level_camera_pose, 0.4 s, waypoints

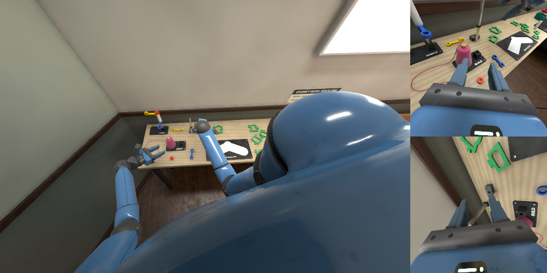R -30 725 570, -8 77 63, -16 62 -77, 47. L -280 754 407, 60 42 68, 75 0 -66, 47. Base. Camera 895, 0 83 56, 100 0 0
R493681393492577563484562423047 L430688352560542568575500434047 B500500500

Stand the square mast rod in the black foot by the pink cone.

R486682394492570571549565442047
